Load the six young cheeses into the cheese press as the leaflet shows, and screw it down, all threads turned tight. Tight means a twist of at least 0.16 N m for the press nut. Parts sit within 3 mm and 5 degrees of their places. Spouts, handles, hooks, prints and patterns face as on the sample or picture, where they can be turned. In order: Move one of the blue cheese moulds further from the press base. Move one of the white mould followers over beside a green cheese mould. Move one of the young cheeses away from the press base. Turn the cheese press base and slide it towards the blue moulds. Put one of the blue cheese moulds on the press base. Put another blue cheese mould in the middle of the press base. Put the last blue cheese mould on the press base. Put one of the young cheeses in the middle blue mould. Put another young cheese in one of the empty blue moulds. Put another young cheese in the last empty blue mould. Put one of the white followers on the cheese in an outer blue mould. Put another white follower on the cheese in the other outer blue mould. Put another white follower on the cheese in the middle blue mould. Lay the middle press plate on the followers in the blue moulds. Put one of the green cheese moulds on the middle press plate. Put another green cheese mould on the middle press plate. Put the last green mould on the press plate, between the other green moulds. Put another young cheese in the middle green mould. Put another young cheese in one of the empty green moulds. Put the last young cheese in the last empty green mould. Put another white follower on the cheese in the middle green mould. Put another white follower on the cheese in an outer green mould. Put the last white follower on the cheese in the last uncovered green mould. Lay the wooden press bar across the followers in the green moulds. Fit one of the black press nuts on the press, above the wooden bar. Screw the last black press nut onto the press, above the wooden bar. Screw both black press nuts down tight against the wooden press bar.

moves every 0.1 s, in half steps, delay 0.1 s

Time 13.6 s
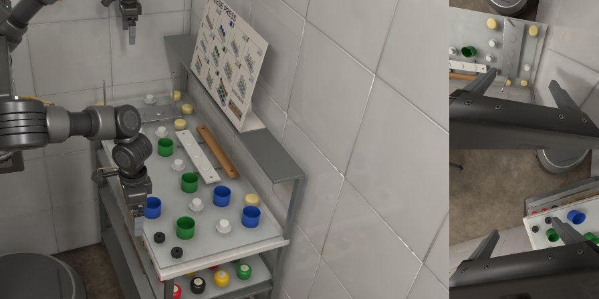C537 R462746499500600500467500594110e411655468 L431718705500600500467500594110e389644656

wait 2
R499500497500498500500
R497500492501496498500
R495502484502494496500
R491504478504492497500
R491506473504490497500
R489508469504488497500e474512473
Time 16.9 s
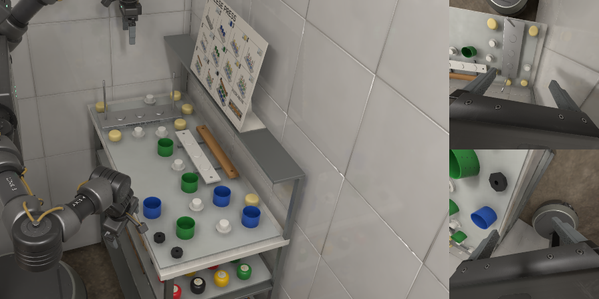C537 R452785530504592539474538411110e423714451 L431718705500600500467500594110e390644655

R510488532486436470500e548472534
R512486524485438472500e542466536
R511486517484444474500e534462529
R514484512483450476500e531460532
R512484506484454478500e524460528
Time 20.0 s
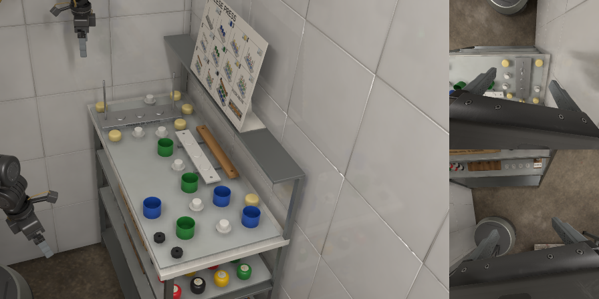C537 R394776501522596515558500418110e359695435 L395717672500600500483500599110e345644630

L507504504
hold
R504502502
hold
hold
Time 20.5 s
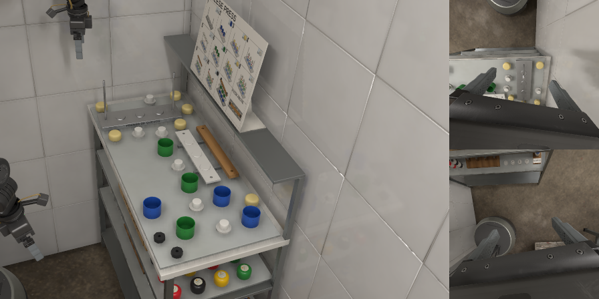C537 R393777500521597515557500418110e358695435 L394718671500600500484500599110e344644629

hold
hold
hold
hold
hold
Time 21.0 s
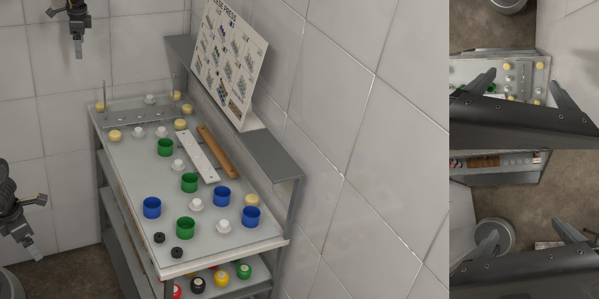C537 R393777500521597515557500418110e358695435 L394718671500600500484500599110e344644629

hold
L504500505501498498500
L520502517504492493500
L541502535509486487500e522522505
L562502550512480481500e536536505
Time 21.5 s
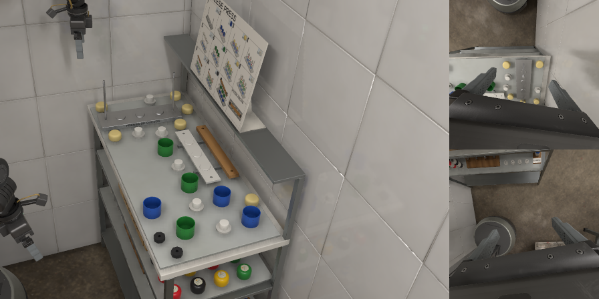C537 R393777500521597515557500418110e358695435 L397718673503600502480499598110e346646630

L581500560517476475500e544546507
L600500568519472467500e548556507
L612498567521474464500e554570505
L620500556519480463500e555580506
L630508536518486462500e556592504
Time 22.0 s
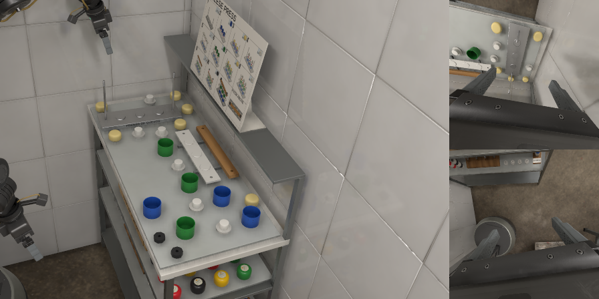C537 R393777500521597515557500418110e358695435 L420718689525595521458492590110e359662633

L632522506514494464500e554598501
L630544471509504471500e549606496
L620572438500512478500e543610495
L601602410493518487500e535612493
L574626392489520499500e527608491
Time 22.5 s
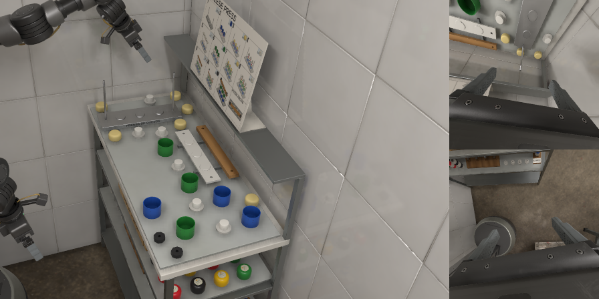C537 R393777500521597515557500418110e358695435 L452729684548584526457496590110e371688634

L545640384489524508500e523602485
L520640388488524514500e511588483
L500632396491524518500e508578484
L488612415493520519500e504564488
L481592432496518516500e501550485
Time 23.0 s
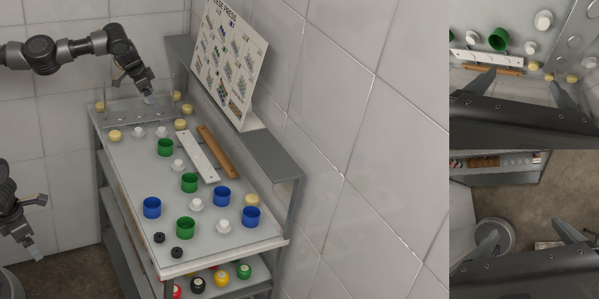C537 R393777500521597515557500418110e358695435 L459763657542590509476501597110e374709631

L480568451498514512500e498534486
L486542470498508508500e498520495
L493514487e499508497
L496506498e498504499
Le500500500
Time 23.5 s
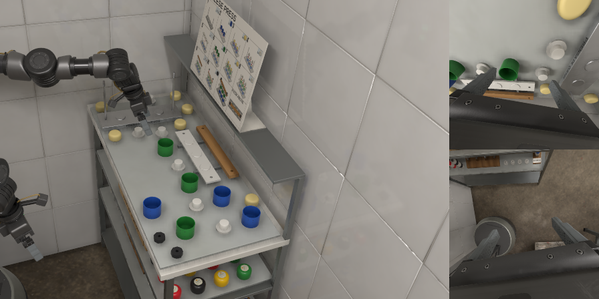C537 R393777500521597515557500418110e357696435 L456776647535594505483501599110e374715629

hold
hold
hold
L504496500500502500500
L512490499504504497500
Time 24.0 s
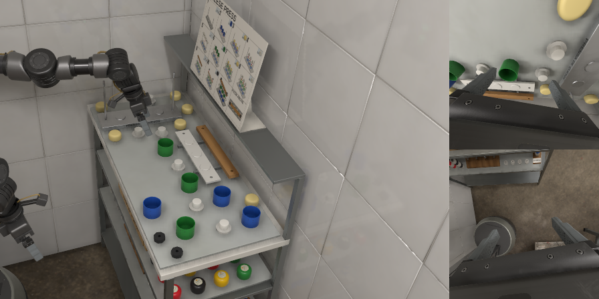C537 R393777500521597515557500418110e358695435 L456776647535594505484501599110e374714630

L521484499506506492500e498504490
L531476496511508488500e497508480
L542470488512512486500e500504487
L548464482515516483500e497498485
L550460474518522482500e498500478
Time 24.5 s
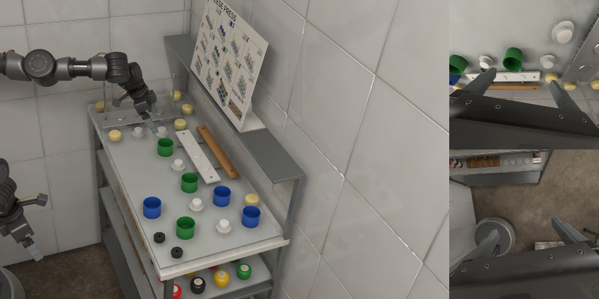C537 R393777500521597515557500418110e358695435 L465769646545589509493493599110e374714628

L553456462520526483500e498500478
L548460451521530486500e499502477
L543466439522534489500e498502474
L536474431522536493500e498504474
L529482427524538497500e498504474
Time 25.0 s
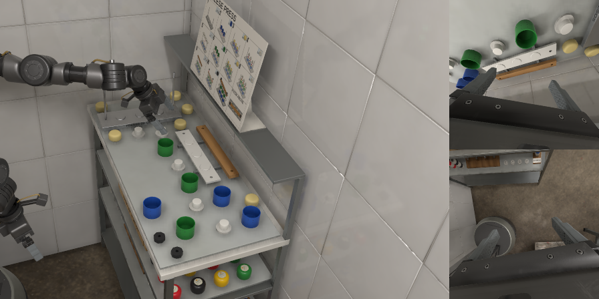C537 R393777500521597515557500418110e358695435 L476760632557581511518474595110e373713622

L524484427525536499500e497508476
L523482431523534499500e497508480
Re500500500 L518484435518530500500e497514489
L511490440514524503500e498522495
Re500498500 L496502446514520507500e499526502
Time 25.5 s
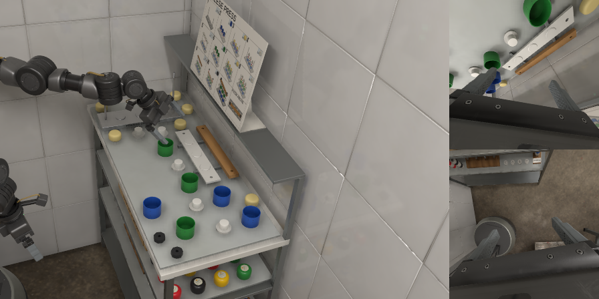C537 R393777500521597515557500418110e358695435 L481756614559580510543458580110e372715617

L483514455518516509500e500532500
L474520464521512511500e501526503
L466534474522510514500e501528503
L467534485522506514500e498520504
L468530492523504512500e498514504
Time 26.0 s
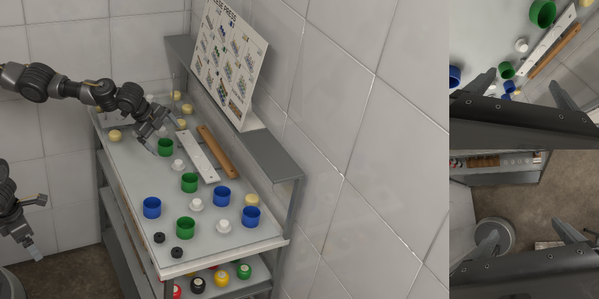C537 R393777500521597515557500418110e358695435 L474762606552583520556449566110e372722618

L470528498522502509500e498512504
L474520502517502507500
L483514502511502506500
L492508503507500504500
hold
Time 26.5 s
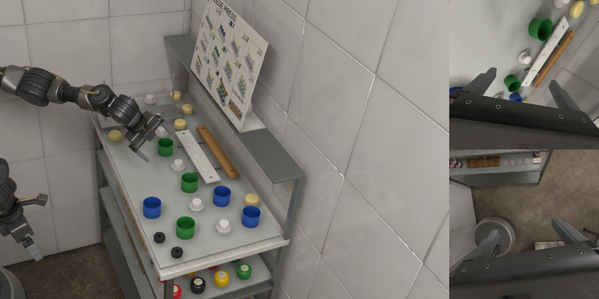C537 R393777500521597515557500418110e358695435 L469768606547582531560444557110e372725618

hold
L498498499
hold
hold
L503498499500502500500
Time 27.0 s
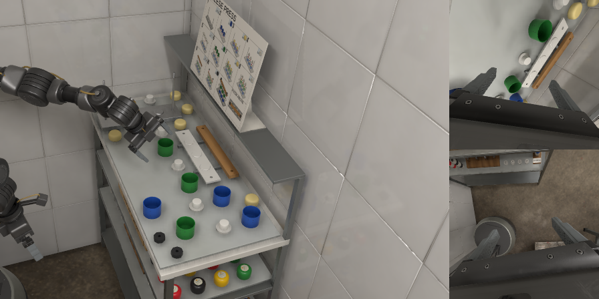C537 R393777500521597515557500418110e358695435 L469767606547582532560444557110e371725618

L511486492501508494500
L523464478506516485500e503488504
L534442461509526478500e504480502
L539422439513538471500e502472501
L534416416517548468500e504474505
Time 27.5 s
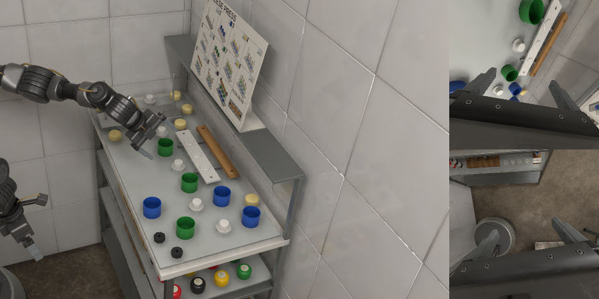C537 R393777500521597515557500418110e358695435 L475757598564572527560432542110e372722618

L522418397520558470500e504470505
L502438388523566478500e502468510
L478464382527570487500e506468510
L452500396530568500500e502466513
L431536419534564513500e502464510
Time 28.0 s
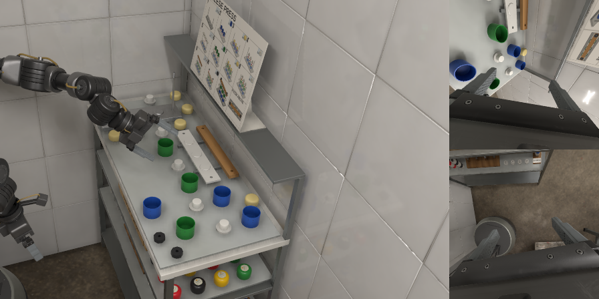C537 R393777500521597515557500418110e358695435 L473744570582557497557418491110e373714619

L418564458537556524500e504462513
L411584497540544532500e502464513
L411588533541532537500e499468511
L419580557540520536500e498474508
L428566569534510534500e498478508
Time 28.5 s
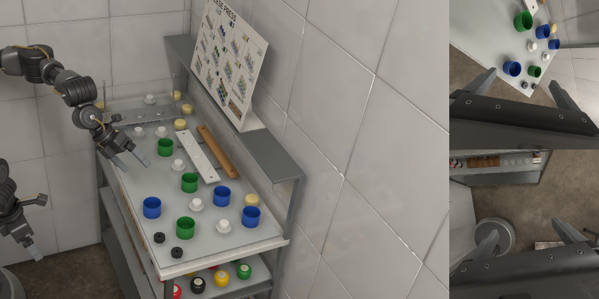C537 R393777500521597515557500418110e358695435 L452764570562579495564446445110e373705623

L441550566528504528500e499478502
L460532551520500522500e497486501
L477516531511500513500e498490499
Le498494499
hold
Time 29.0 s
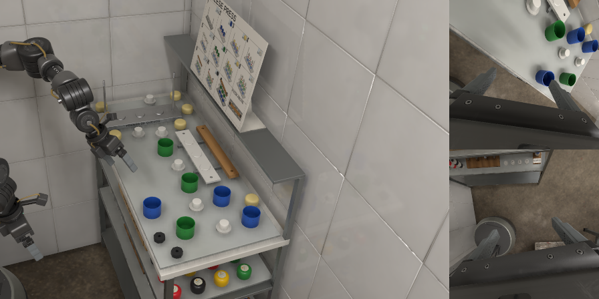C537 R393777500521597515557500418110e358695435 L443772581549587507570466437110e373702624

hold
hold
hold
B504500500
B514500500
L502502501 B527500500
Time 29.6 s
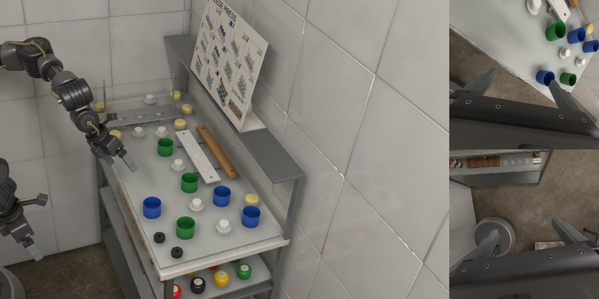C537 R393777500521597515557500418110e360695435 L443771581549587507570465437110e375702624

B539500501
B549500502
B557500502
B563500501
B564500501
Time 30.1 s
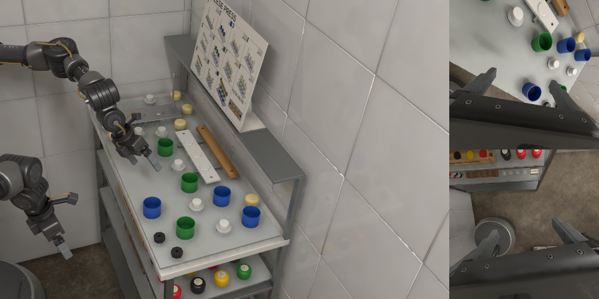C537 R418777504521597515557500418110e386695440 L468771585549587507570466437110e402702628

B563500500
B558500500
B553500500
B544500500
L496496500 B533500500
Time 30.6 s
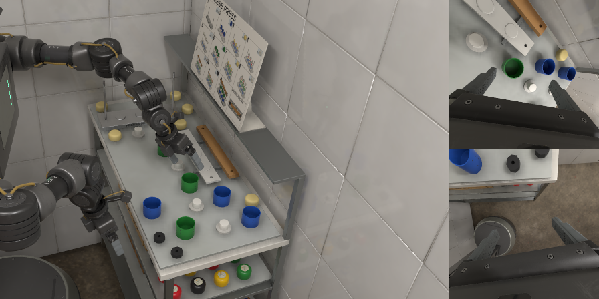C537 R450777509521597515557500418110e416695444 L500772590548587507570466438110e431702633

B520500500
B508500502
B501500511
B499500526
R500498504 L500500504 B499500543
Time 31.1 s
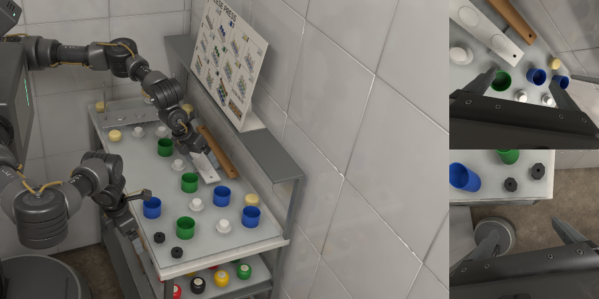C537 R458777513521597516559500419110e426695448 L506771595549587508571466439110e434702638

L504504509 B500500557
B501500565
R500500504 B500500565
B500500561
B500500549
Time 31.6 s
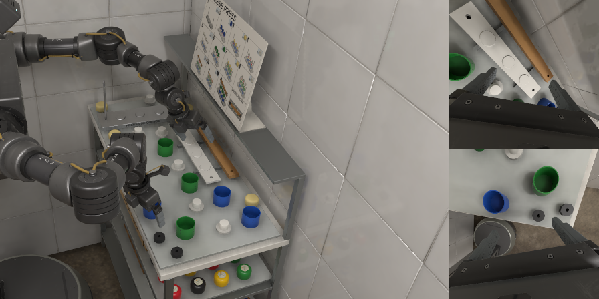C537 R470777542517597519575500434110e454695473 L499772633545587518583466456110e418702659

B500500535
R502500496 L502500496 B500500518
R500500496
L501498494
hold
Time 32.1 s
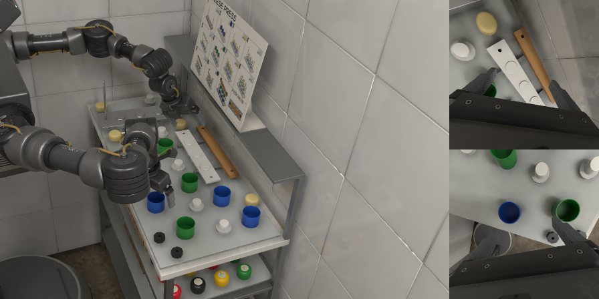C537 R472777554515597521581500441110e461695481 L493772647544587522587466464110e413702664

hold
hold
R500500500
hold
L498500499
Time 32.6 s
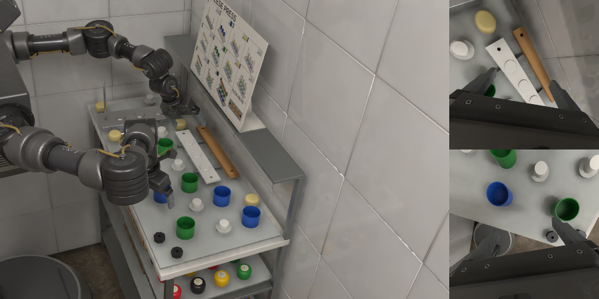C537 R472777553515597521581500441110e460695480 L493771646544587522587466464110e413702664

hold
hold
R501500512
R501500523497500501500
R504506545490500506500
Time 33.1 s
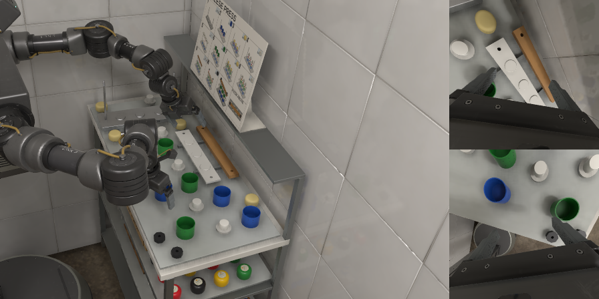C537 R472777554515597521581500441110e462694483 L493771646544587522587466464110e413702664

R507512565485500512500
R509518586481500515500
R511520591478500516460
R509520583479500514500
R507516565484500510500
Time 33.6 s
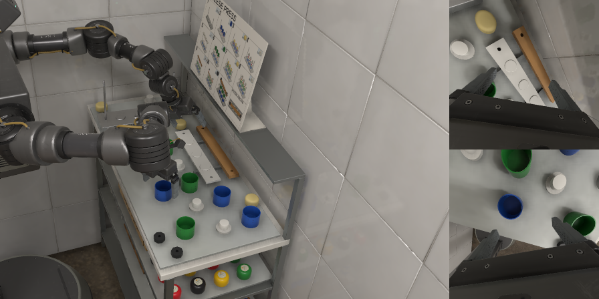C537 R475781573504600505581500441098e473690516 L493772646544587522587466464110e413702664

R504512540493500505500e507500569
R502510522e502498535 L499498497
R500506509500500500500e501500512
R499502502
hold
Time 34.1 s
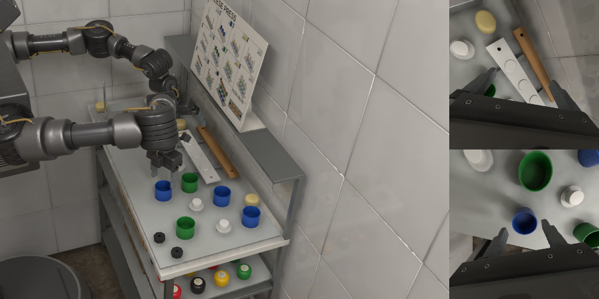C537 R475784581500600500581500441070e474691525 L493771646544587522587466464110e413702664

hold
R500500500
R500506500
R500514500
R501526498
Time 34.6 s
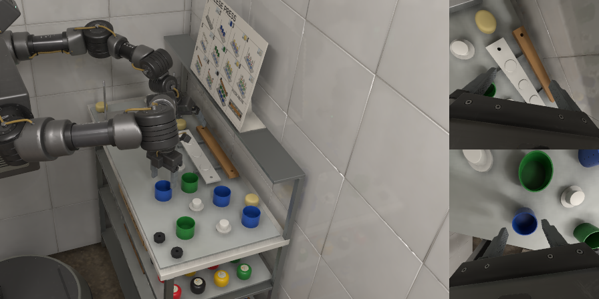C537 R475785581500600500581500441070e474691525 L493771646544587522587466464110e413702664

R501536498
R498536499
R498526499
R500514500
R500506500
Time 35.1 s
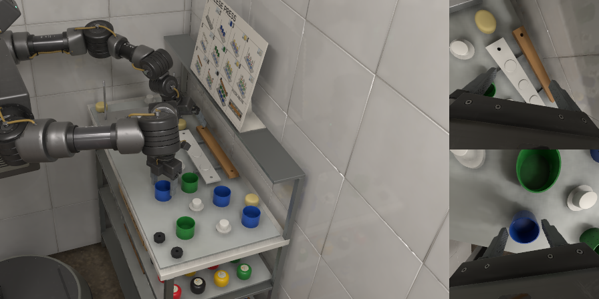C537 R476792581500600500581500441070e475696526 L493771646544587522587466464110e413702664

hold
hold
R498500499500500500483
hold
hold
hold
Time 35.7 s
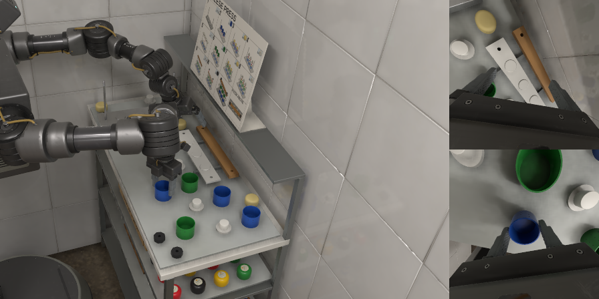C537 R475793581500600500581500441057e475697526 L493771646544587522587466464110e413702664

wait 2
R500494500
R500486500
R497484489
R489488469
R480492447
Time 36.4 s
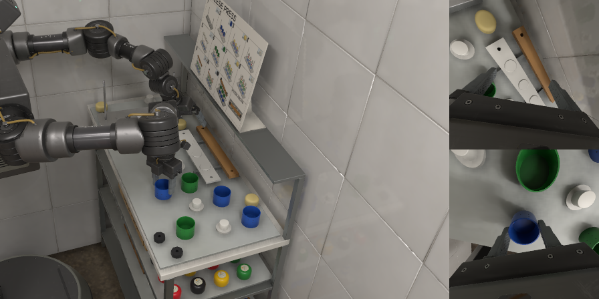C537 R475790579500600500581500441057e475695523 L493771646544587522587466464110e413702664

R474494428
R472494424
R474496433e486494436
R482498452
R490500472499500502500
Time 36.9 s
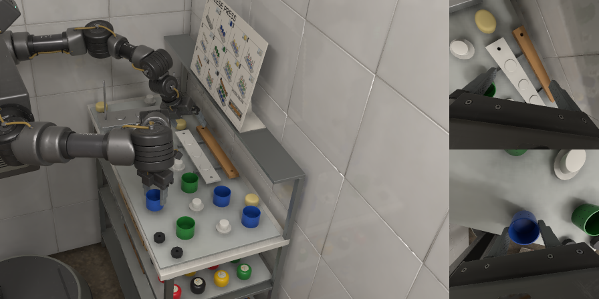C537 R469789562501600500581500441057e472694507 L493771646544587522587466464110e413702664

R496502487
R498502495
hold
hold
hold
R499506502
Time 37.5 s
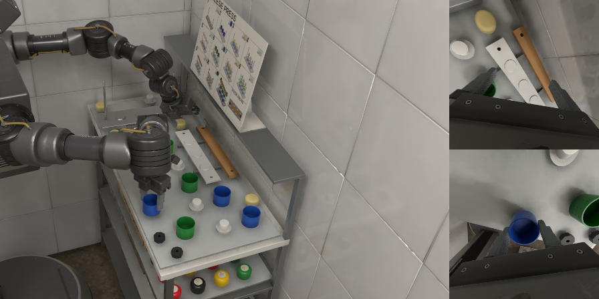C537 R468789560500600500581500441057e472695505 L493771646544587522587466464110e413702664

R500514500
R500516500
R500512500500500500511
hold
hold
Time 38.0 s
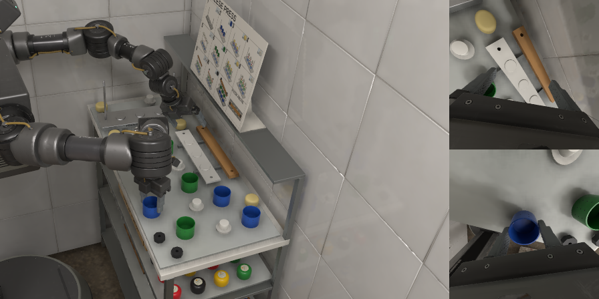C537 R468792560500600500581500441059e472697505 L493771646544587522587466464110e413702664

hold
hold
R500490500 L492496498
R500478500 L480492494
R498456504 L456488489499504502500e489472530
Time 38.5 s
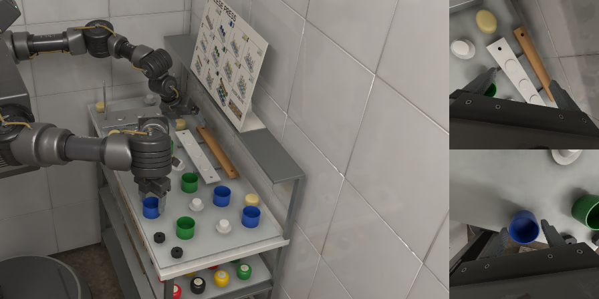C537 R468790560500600500581500441068e472696505 L492771645544587522587466464110e413701665

R497440510501498498500 L434488484497510505500e482456543
R493430526501494498500 L412486479494516511500e474438550
R489432544501490498474 L397486473493524514460e470432550
R483444568501486498500 L390486472493528519460e468440549
R480460586503482499500 L389486471493530521460e468444540
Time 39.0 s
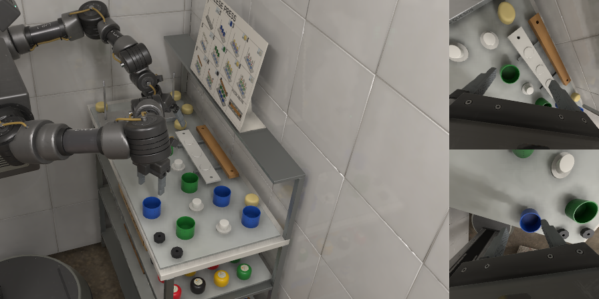C537 R466775568501600501584500446057e470685511 L470767640539591512582471451106e407687677

R479476597503480499500 L389486471495532522460e469448534
R478490599504480497500 L389486471495532522460e472462533
R477500601505480498500 L388486469497534523460e477472526
R476506602505478498500 L390486470498534521463e480474517
R475510604504478500500 L390486468501534521500e484476510
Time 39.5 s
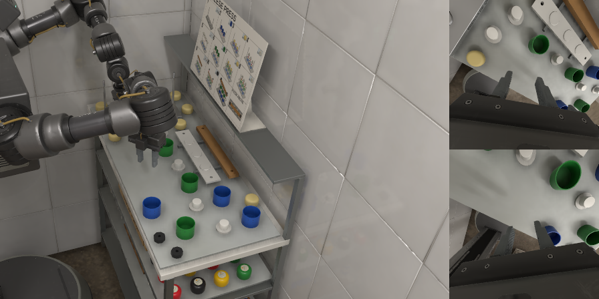C537 R460772594502600505593500463042e471681535 L441764632523597500569483430034e400677684

R476512602504478500500 L392486469501532521500e487480502
R478510603505480498500 L394486470502532522500e492480498
R477510601505480498500 L396486471502532522500e494478490
R477512601505480498500 L398486472503532520500
R477512601505478498500 L401488473504528518500
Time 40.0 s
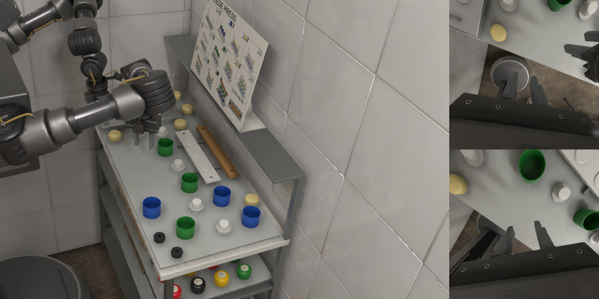C537 R454775620501600508598500480042e468684559 L415760625507600498549495413026e398672683

R476512602505478498500 L414490475504520513500
R476510602505478498500 L431492480503512508500
R477512601504480500500 L455498486
R478514599504480500500 L475502492
R479518597504482500500
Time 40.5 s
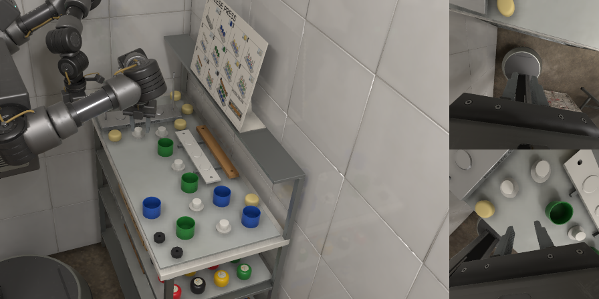C537 R448778646500599512600500499042e459689581 L400759621501600500540500409026e398669679

R481522589505486498500e451516573
R485526571503492499500e458520559
R488526553503496499500
R494522529
R498520512
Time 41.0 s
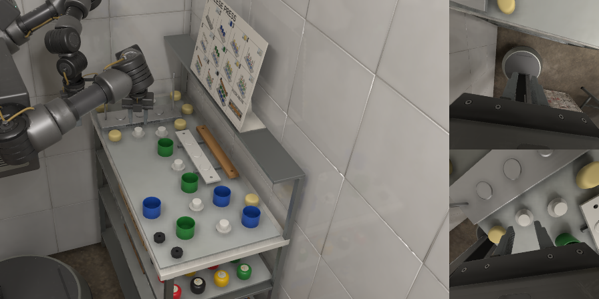C537 R444784663499599514600500507042e449694595 L399759621500600500540500409026e398669679

hold
hold
hold
hold
R500510500
R501522498
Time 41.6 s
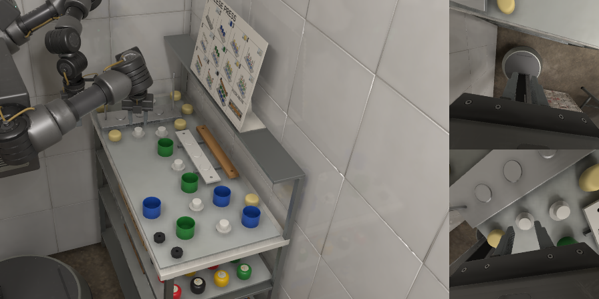C537 R444786663499599514600500507042e449696596 L399759621500600500540500409026e398669679

R498536499
R500542500
R500534500
R501522498
R500510500
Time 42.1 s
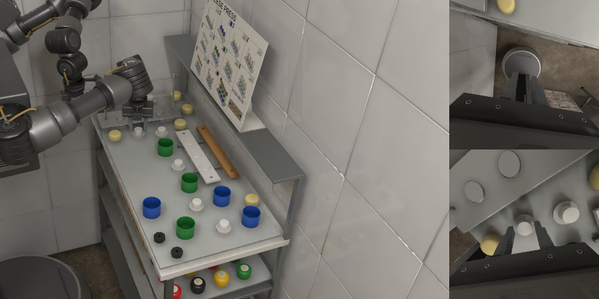C537 R445794663499599514600500507042e449701597 L399759621500600500540500409026e398669679

R498504499
hold
R498500499500500500483
hold
hold
